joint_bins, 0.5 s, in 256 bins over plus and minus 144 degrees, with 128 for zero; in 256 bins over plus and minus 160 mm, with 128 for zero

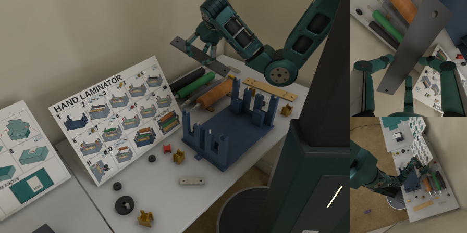R joints -68 12 121 -47 -106 -102, 316 343 253, 23 32 -92, -89 45 -6, 60, tips 0 -47 153, 30 17 151, -30 17 151. Torso joints 780. Base. Camera -533 337 695, 74 11 -66, 8 -99 -7

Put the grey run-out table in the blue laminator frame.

125 118 136 141 136 102 78 128 128 128 128 128 128 128 128 128 128 128 128 128
